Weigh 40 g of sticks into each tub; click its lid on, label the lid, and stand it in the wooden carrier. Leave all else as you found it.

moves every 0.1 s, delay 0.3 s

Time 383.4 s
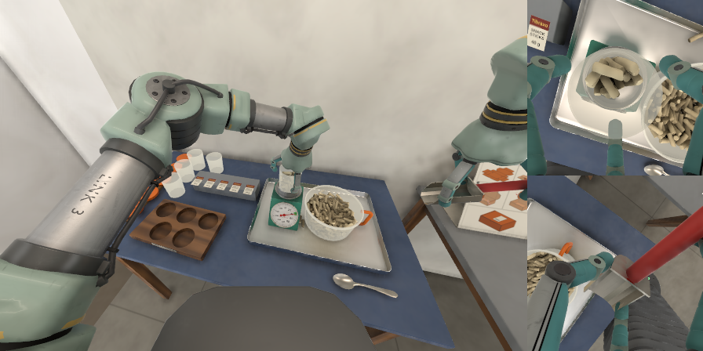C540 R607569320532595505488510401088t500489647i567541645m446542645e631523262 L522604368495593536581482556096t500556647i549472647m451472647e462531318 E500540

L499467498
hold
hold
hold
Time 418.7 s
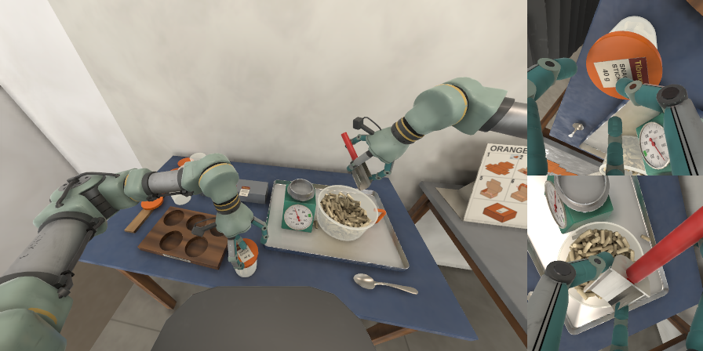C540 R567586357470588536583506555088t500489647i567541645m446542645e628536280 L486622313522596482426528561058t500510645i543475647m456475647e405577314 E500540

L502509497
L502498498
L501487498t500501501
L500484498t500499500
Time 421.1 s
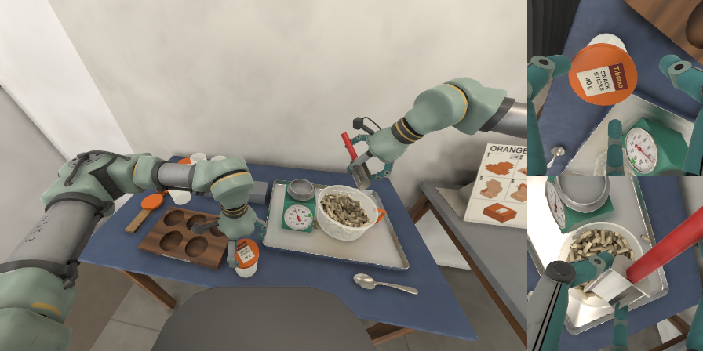C540 R567586357470588536583506555088t500489647i567541645m446542645e628536280 L484621314500600500423500564097t500557647i548472647m451472647e413565319 E500540

hold
hold
L498514499499500500500
L498526499
L498527499
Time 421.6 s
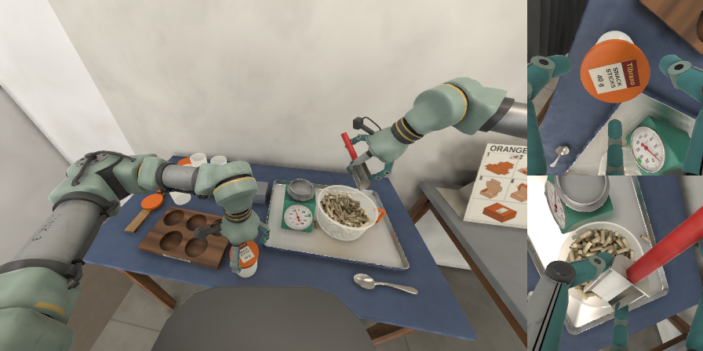C540 R567586357470588536583506555088t500489647i567541645m446542645e628536280 L485621312500600500423500564097t500557647i549472647m451472647e416566320 E500540

hold
hold
L499499498
L499499498
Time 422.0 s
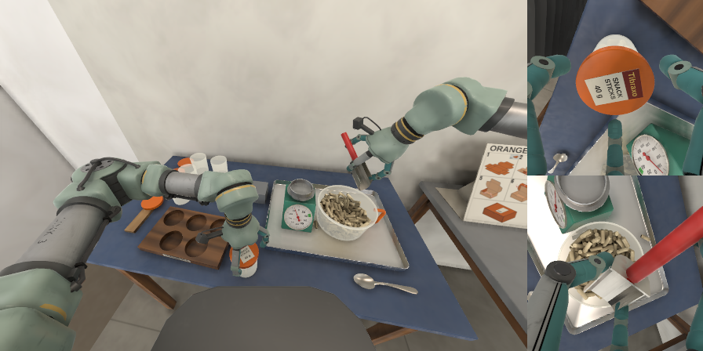C540 R567586357470588536583506555088t500489647i567541645m446542645e628536280 L485628312500600499423500564097t500557647i549472647m451472647e415570319 E500540

hold
hold
Lt500492500i493504500m507504500
Lt500488500i490506500m510506500
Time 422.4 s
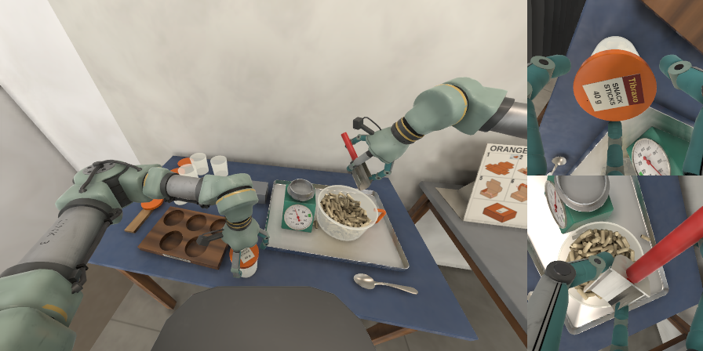C540 R567586357470588536583506555088t500489647i567541645m446542645e628536280 L485629311500600499423500564097t500557647i549472647m451472647e415571319 E500540

Li490506500m510506500
Lt500490500i491506500m509506500
Lt500499499i497502499m503502499
Lt500495499i491505499m509505499
Lt500490498i486508497m515508497
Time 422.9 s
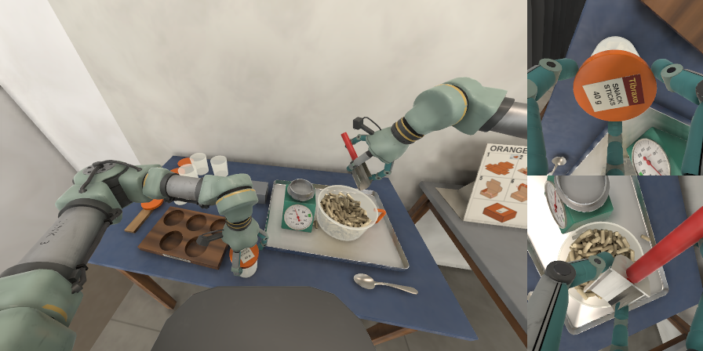C540 R567586357470588536583506555088t500489647i567541645m446542645e628536280 L485629311500600499423500564081t500548647i542476647m458476647e415571319 E500540

hold
L499490499
L499474499m514508498
L488461503i487506498
L468459509
L447469515
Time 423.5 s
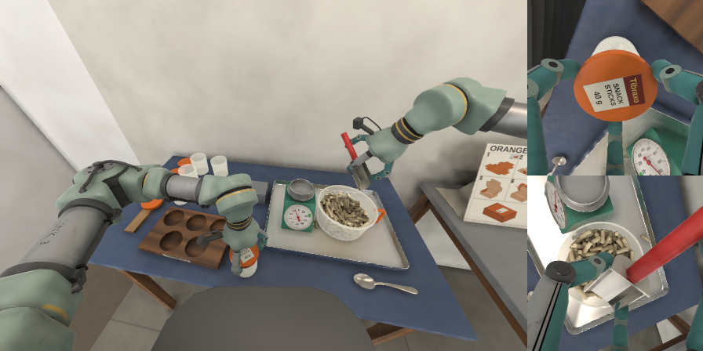C540 R567586357470588536583506555088t500489647i567541645m446542645e628536280 L485629311500600499423500564079t500547646i541477647m459476647e415571319 E500540

L432484519
L426496521
L425502522
L430503522
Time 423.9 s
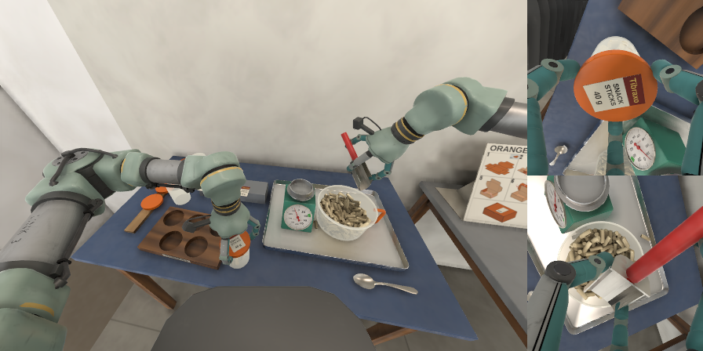C540 R567586357470588536583506555088t500489647i567541645m446542645e628536280 L477616314500600500423500564079t500547646i541477647m459477647e406562316 E500540

L439503519
L455502513
L474501506
hold
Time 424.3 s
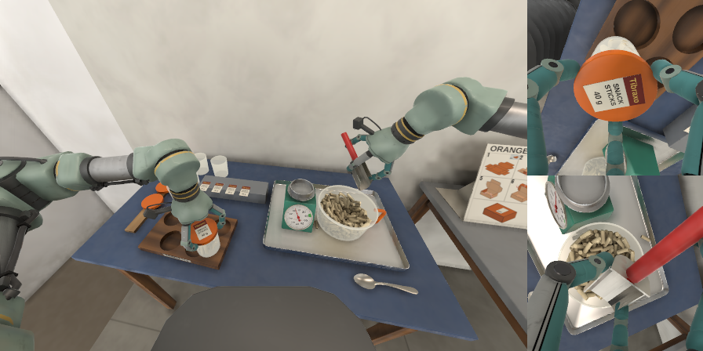C540 R567586357470588536583506555088t500489647i567541645m446542645e629536280 L453616322501600499423501564079t500547646i541477647m459477647e385559302 E500540

hold
hold
hold
hold
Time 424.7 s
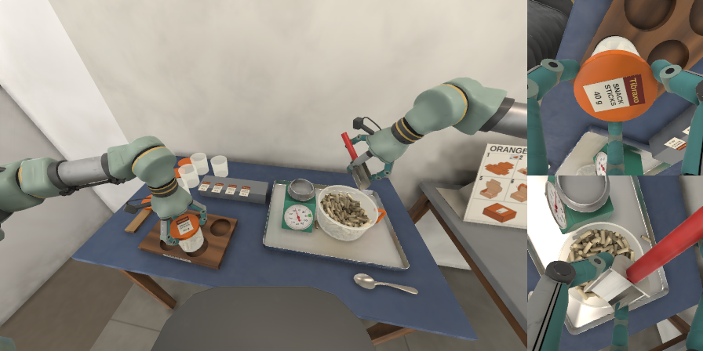C540 R567586357470588536583506555088t500489647i567541645m446542645e629536280 L441617325500600499423501564079t500547646i541477647m459477647e378559295 E500540

hold
L501499499
hold
hold
hold
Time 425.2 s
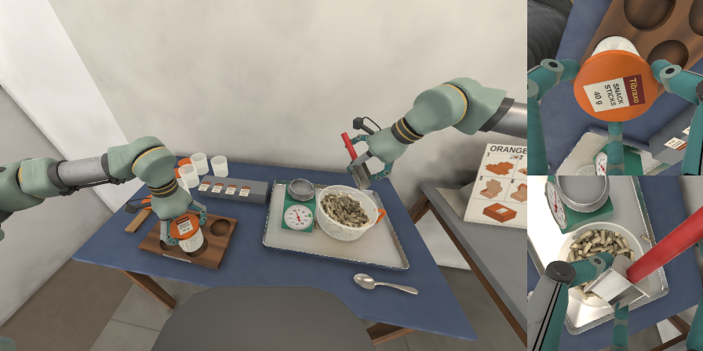C540 R567586357470588536583506555088t500489647i567541645m446542645e629536280 L441617325500600499423500564079t500547646i541477647m459477647e378559295 E500540

hold
L502501499
L503504498
L505507498
L505509497
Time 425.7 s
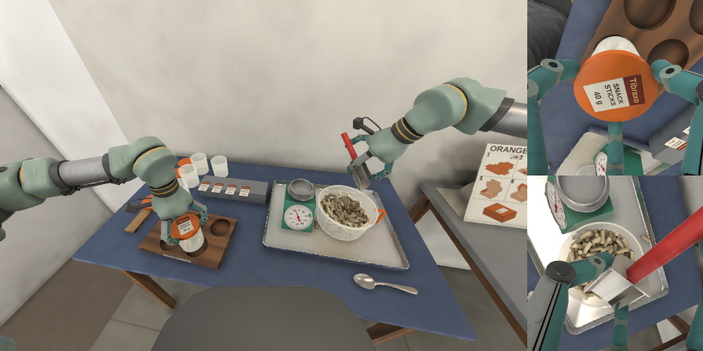C540 R567586357470588536583506555088t500489647i567541645m446542645e629536280 L441617325500600499423500564079t500547646i541477647m459477647e378559295 E500540

L503512498
L501515498
L499518499
L499519499
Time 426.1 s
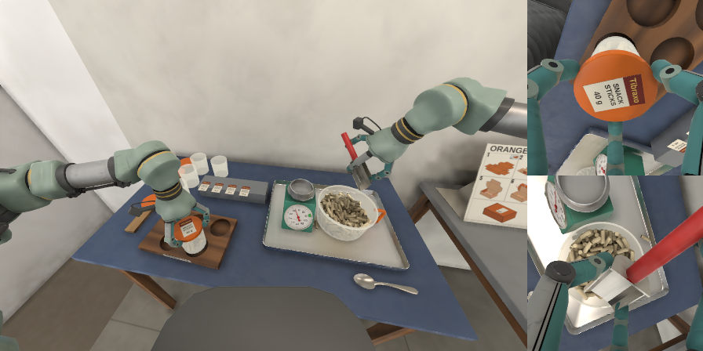C540 R567586357470588536583506555088t500489647i567541645m446542645e629536280 L443620325500600499423500564079t500547646i541477647m459477647e379560296 E500540

L499514499
hold
L500501499501501500500
hold
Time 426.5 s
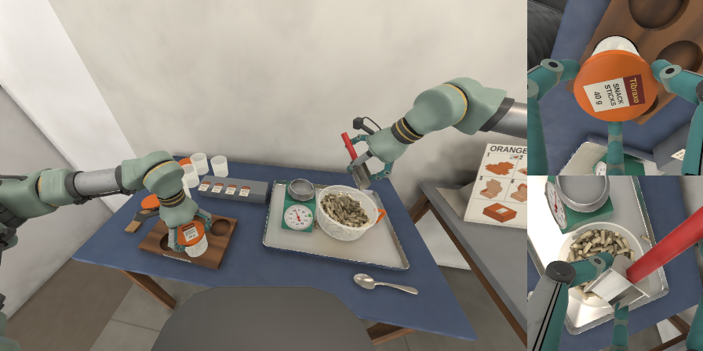C540 R567586357470588536583506555088t500489647i567541645m446542645e629536280 L443626325500600499423500564079t500547646i541477647m459477647e379564296 E500540

hold
L500499499500500500500t500493499i490505498m510506498
Lt500497500i497502500m503502500
Lt500501500i501500500m499500500
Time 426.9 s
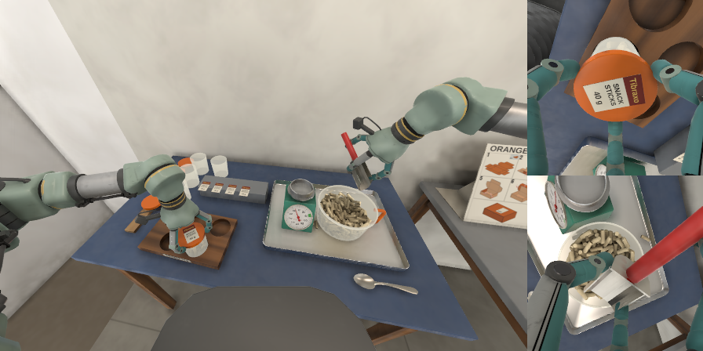C540 R567586357470588536583506555088t500489647i567541645m446542645e629536280 L443628325500600500424500564079t500547646i541477647m459477647e379565296 E500540

Lt500502500i502499500m498499500
Lt500503500i503498500m497498500
Lt500504500i503498500m497498500
Lt500507500i506496500m494496500
hold
Lm497498500
hold
L499496499
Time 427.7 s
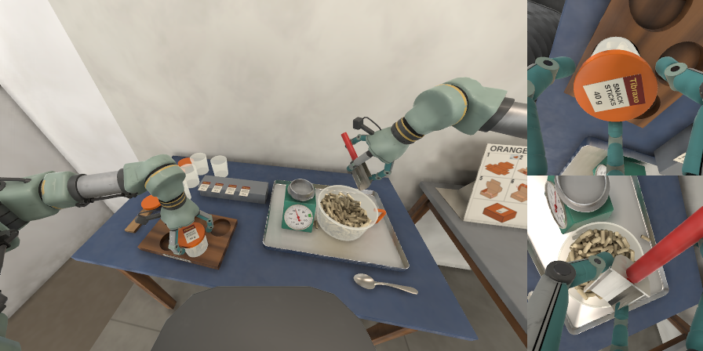C540 R567586357470588536583506555088t500489647i567541645m446542645e629536280 L443628325500600500423500564091t500554647i546474647m453473647e379565296 E500540

L499484500
L497471504
L488467520502501500500
L477474537503503499500
L468486551505505499500
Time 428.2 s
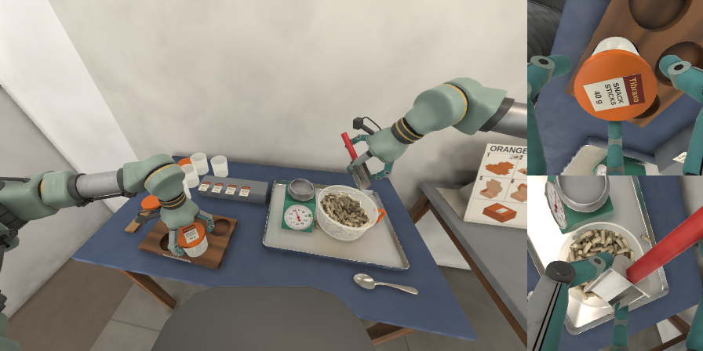C540 R567586357470588536583506555088t500489647i567541645m446542645e629536280 L443626325500600500423500564096t500556647i549472647m451472647e379565296 E500540

L464495557505505498500
L463500559506505499500
L464502559506505499500
L464503558506505499500
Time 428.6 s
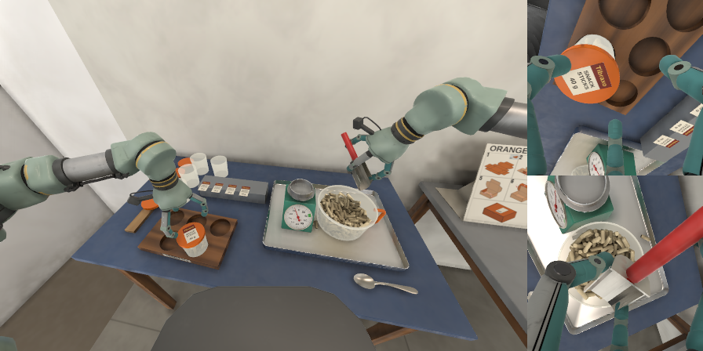C540 R567586357470588536583506555088t500489647i567541645m446542645e628536281 L437617335501600502425499566096t500556647i549472647m451472647e377559295 E500540

L465503558506505499500
L464503558506505499500
L465502558506505499500
L468502552505505499500
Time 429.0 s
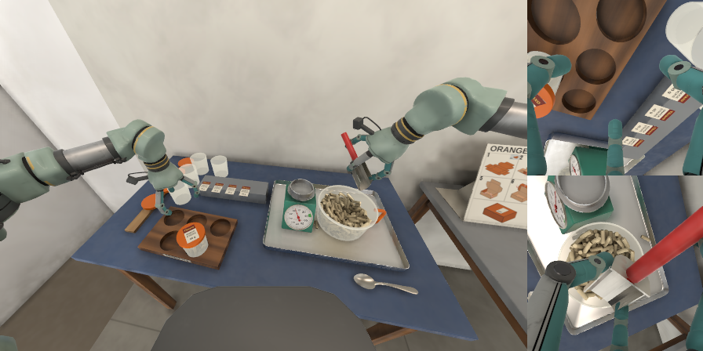C540 R567586357470588536583506555088t500489647i567541645m446542645e629536280 L425618356503600508429496571096t500556647i549472647m451472647e379559296 E500540

L474502543505504499500
L484501526
L493500512
hold
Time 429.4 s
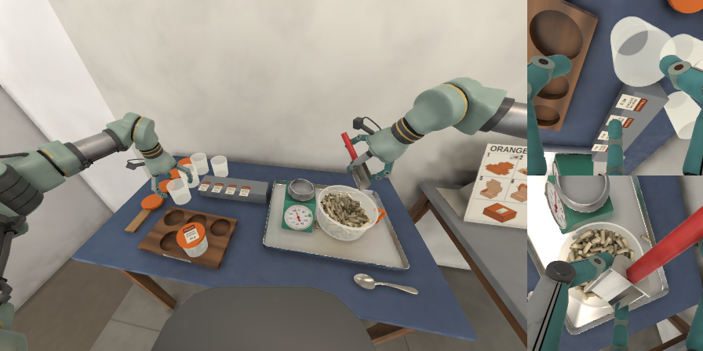C540 R567586357470588536583506555088t500489647i567541645m446542645e629536280 L413619376505599514434493574096t500556647i549472647m451472647e384560301 E500540

hold
hold
L502514498
L504530498
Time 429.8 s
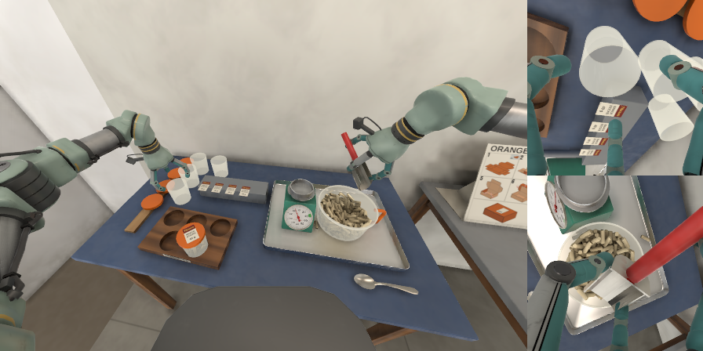C540 R567586357470588536583506555088t500489647i567541645m446542645e629536280 L408620383506598516435492576096t500556647i549472647m451472647e388560304 E500540

L504541498
L502539498
L500525498
hold
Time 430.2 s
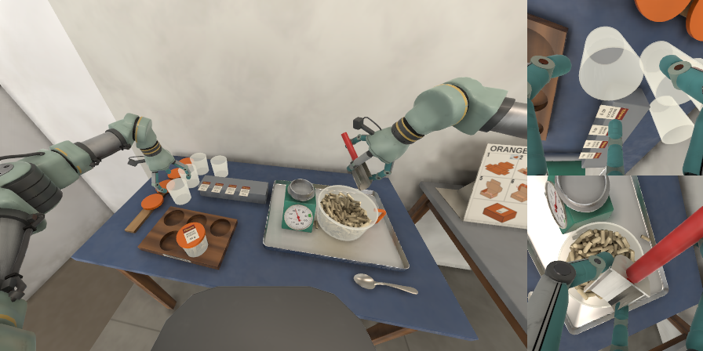C540 R567586357470588536583506555088t500489647i567541645m446542645e629536280 L409624383506598516435491576096t500556647i549472647m451472647e388563304 E500540

L500501499
hold
hold
Lt500495500i496502500m504502500
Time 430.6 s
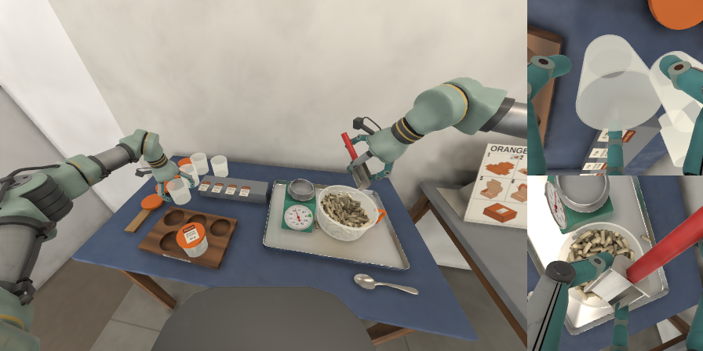C540 R567586357470589536583506555088t500489647i567541645m446542645e629536280 L410635382506598516435492576096t500556647i549472647m451472647e389569304 E500540

Lt500487500i489506500m510506500
Lm510506500
Lt500489500i490506500m510506500
Lt500489500i490506500m511506500
Lt500498500i497502500m503502500
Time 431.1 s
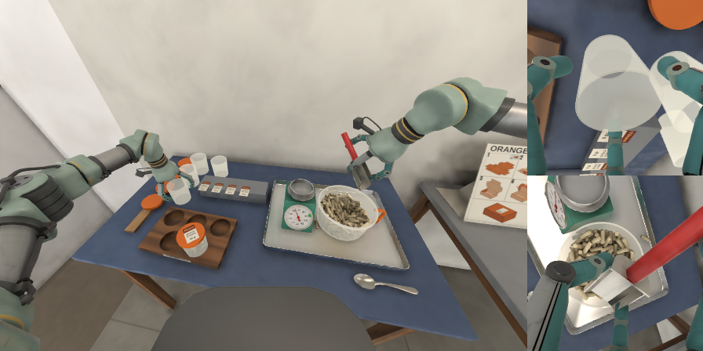C540 R567586357470588536583506555088t500489647i567541645m446542645e629536280 L410635383506598516435491576089t500552647i546474647m454474647e389569304 E500540

Lt500496499i493504499m507504499
Lt500495498i491505498m508505498
L500496498i492505498
L500482498
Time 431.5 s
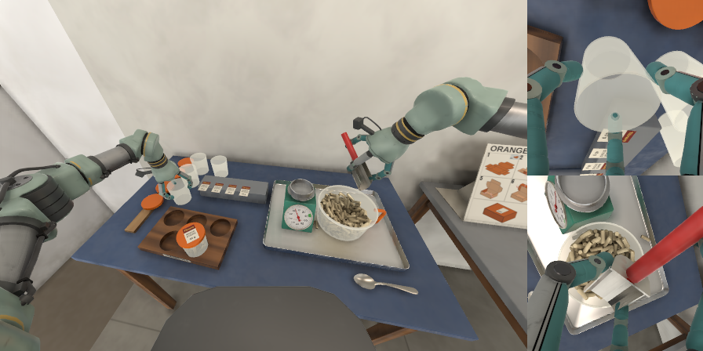C540 R567586357470588536583506555088t500489647i567541645m446542645e629536280 L410635383506598516435491576072t500543647i538478647m462478647e389569304 E500540

L501464498
L505444499
L513434497
L532439494
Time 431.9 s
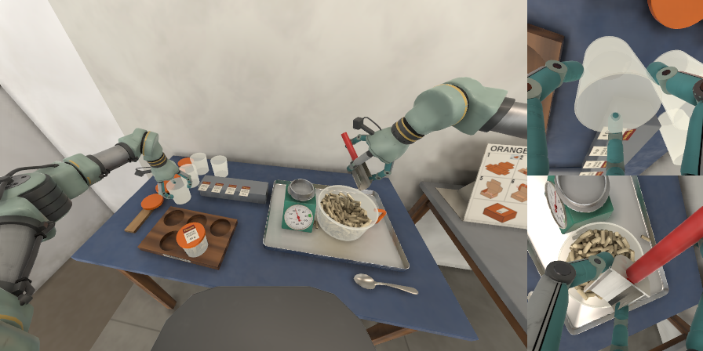C540 R567586357470589536583506555088t500489647i567541645m446542645e629536280 L410632382506598516435492576071t500543646i538479647m462479647e388568304 E500540

L551452492500501500500
L566468490
L573478489500502500500
L576484488
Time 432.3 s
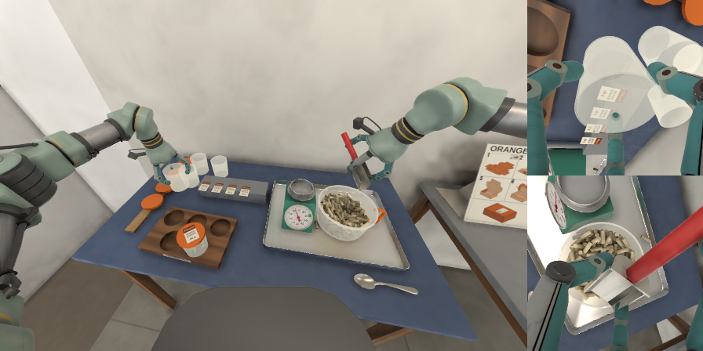C540 R567586357470588536583506555088t500489647i567541645m446542645e629536280 L416612382506598517435491576071t500543646i538479647m462479647e388557304 E500540

L576486487
L576487488500501500500
L576487488
L576487488500502500500
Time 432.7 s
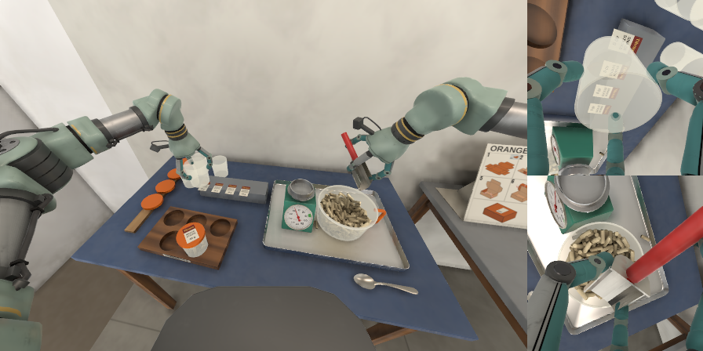C540 R567586357470588536583506555088t500489647i567541645m446542645e629536280 L440605378506598517437491577071t500543646i538479647m462479647e395552309 E500540

L576486488
L575486488
L575486488500501499500
L575487488
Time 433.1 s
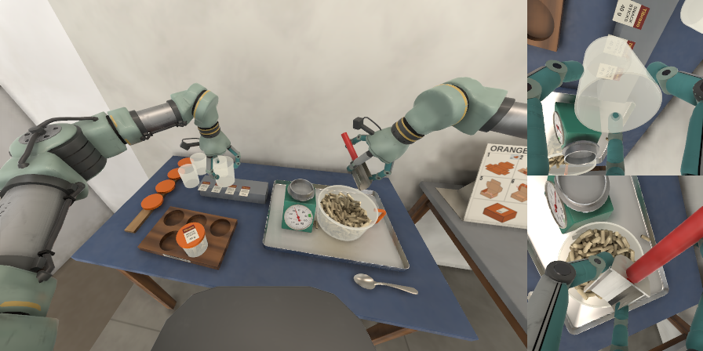C540 R567586357470588536583506555088t500489647i567541645m446542645e628536280 L466601375506598516438491578071t500543646i538479647m462479647e409549316 E500540

L575486488500502499500
L575487488
L573487488
L566488488500501500500
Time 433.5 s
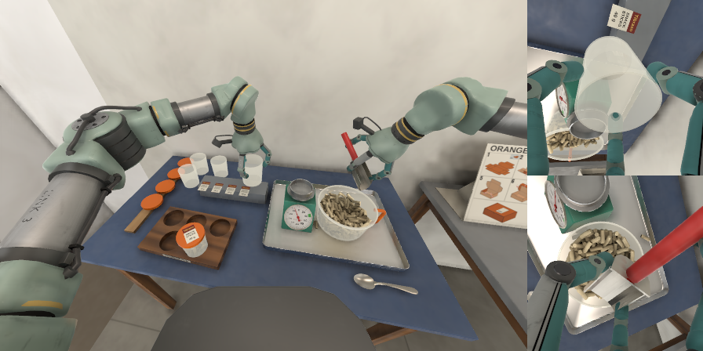C540 R567586357470588536583506555088t500489647i567541645m446542645e628536280 L492596371506598516438491578071t500543646i538479647m462479647e427546322 E500540

L555489490
L534493493m506505498
L515496496
hold
